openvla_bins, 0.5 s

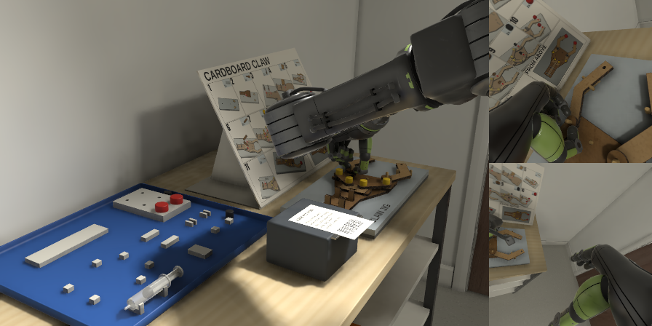R 533 -261 1017, 0 94 33, -29 -32 90, 96, tips 15 -12 123, 21 106 124, 4 106 125, -13 107 122, -28 104 102. L 235 21 1207, -2 95 32, 47 29 -83, 8, tips 17 -30 107, 18 -62 108, 6 -44 67, -10 -41 60, -21 -40 54. Base. Camera 450, 0 -94 -33

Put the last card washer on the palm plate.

128 128 128 128 128 128 255 128 128 128 128 128 128 128 128 128 128 128 128 128 128 128 127 122 125 122 127 130 13 128 128 128 128 128 128 128 128 128 128 128 128 128 128 128 128 128 128
